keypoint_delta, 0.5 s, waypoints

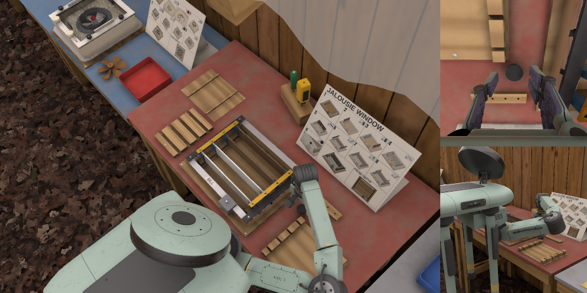R 125 1457 624, 0 100 0, -63 0 77, 56. Base. Camera 1520, -11 85 52, 99 12 0

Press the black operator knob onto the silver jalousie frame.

R500503501502500502502500502 B500500500
